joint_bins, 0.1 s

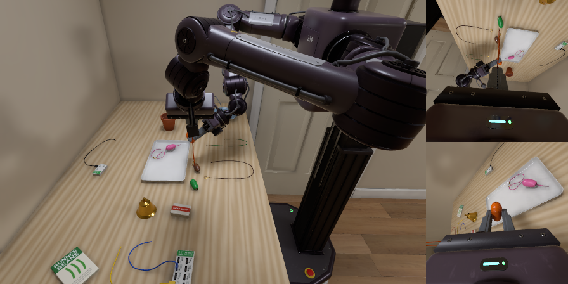R joints 97 10 -133 112 -22 -62 14, 494 42 913, 79 30 -54, -12 -79 -60, 22. L joints 103 70 -94 107 -73 32 50, 469 220 1081, 3 -56 -83, 100 9 -2, 1. Torso joints 758. Base. Camera 400 776 1404, 2 -83 -56, -100 -4 3

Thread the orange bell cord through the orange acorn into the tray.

129 120 124 126 129 122 123 0 125 125 131 125 132 130 145 1 128 128 128 128
